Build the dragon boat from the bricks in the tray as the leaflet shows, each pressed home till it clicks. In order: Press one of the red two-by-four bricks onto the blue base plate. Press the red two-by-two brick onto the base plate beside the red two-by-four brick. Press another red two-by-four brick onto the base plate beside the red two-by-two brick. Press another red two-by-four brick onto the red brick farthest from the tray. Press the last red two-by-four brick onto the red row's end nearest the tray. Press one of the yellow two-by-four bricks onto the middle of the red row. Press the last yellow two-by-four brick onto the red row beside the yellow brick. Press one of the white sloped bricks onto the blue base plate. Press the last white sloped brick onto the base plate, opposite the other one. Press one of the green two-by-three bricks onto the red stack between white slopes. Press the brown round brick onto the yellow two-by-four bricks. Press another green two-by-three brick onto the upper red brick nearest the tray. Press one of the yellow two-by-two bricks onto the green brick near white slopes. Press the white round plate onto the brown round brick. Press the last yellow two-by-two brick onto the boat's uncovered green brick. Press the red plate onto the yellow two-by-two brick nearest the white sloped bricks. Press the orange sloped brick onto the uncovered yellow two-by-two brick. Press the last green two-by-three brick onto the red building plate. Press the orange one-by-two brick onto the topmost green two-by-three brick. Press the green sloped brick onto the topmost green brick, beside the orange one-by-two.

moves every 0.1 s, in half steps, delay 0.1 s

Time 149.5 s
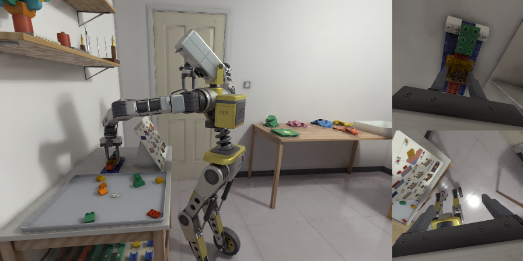C514 R489509597500600500555500584110e555473619 L378610514500600500599500514044e419529461

L500488494
L501474485
L502456467
L506446447500504500500e506464443
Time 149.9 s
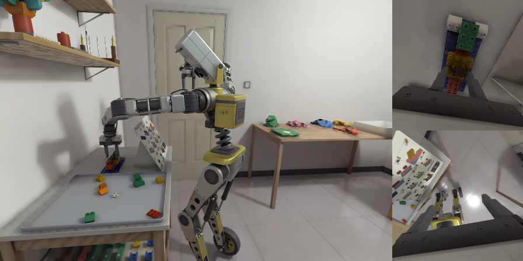C514 R489509597500600500555500584110e555473619 L378604511500600500599500514044e419526456

L513448428500516500500
L522458416499530497520
L526466416499536497500
L529466425500538500500
